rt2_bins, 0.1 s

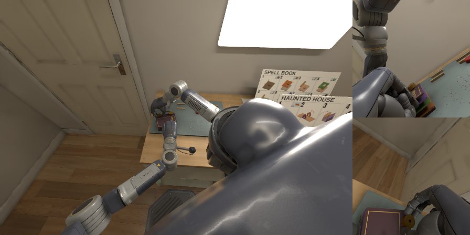R 502 -277 69, 0 0 -100, 83 56 0, 21, tips 15 29 124, 24 65 126, 6 64 126, -10 40 66, -21 39 59. L 394 -296 52, 52 -44 -73, -56 47 -68, 0, tips 21 -44 80, 18 -46 124, 6 -43 74, -10 -40 66, -22 -39 60. Base. Head -41 52. Camera 90 -52 627, 46 -41 -79, -66 -75 0

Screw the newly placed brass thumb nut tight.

0 128 128 128 128 128 110 244 129 134 126 128 125 127 128 125 127 128 128 127 128 128 127 128 128 128 128 128 128 254 128 128 128 128 128 128 128 128 128 128 128 128 128 128 128 128 128 128 128 128
